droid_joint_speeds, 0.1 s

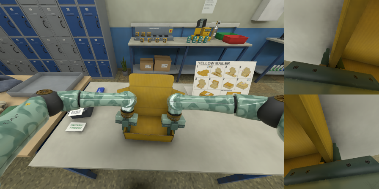R joints 92 27 -109 94 125 -91 90, 420 -126 802, -31 -2 -95, 1 -100 1, 9. L joints 85 26 -99 93 124 -104 99, 415 121 801, -32 8 -94, -2 -100 -8, 15. Torso joints 281. Base. Head 5 43. Camera 168 7 1323, 74 7 -67, 9 -100 0

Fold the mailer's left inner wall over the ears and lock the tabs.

[0.08, -0.14, -0.09, -0.11, 0.26, -0.22, 0.05, 0.93, 0.08, 0.02, 0.01, 0.14, 0.03, 0.02, 0.10, 0.89, -0.001, 0.000, 0.000, 0.00, 0.00, 0.00]
